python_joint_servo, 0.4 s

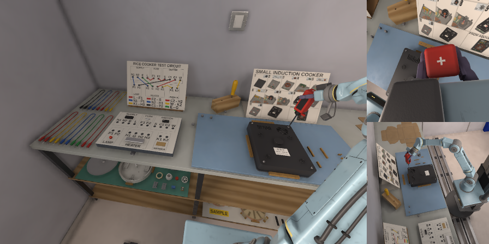R joints 42 33 11 75 33 66 -107, 658 -254 254, 69 41 -60, 51 -86 0, 41. Torso joints 403. Base. Camera 22 198 598, 74 12 -67, 16 -99 0
arm.servo_j([0.731, 0.582, 0.185, 1.316, 0.579, 1.160, -1.863])
arm.gripper.move(0.041)
torso.move(0.403)
base.move(0.000, 0.000, 0.000)

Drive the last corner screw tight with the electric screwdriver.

arm.servo_j([0.730, 0.587, 0.183, 1.322, 0.581, 1.148, -1.866])
arm.gripper.move(0.032)
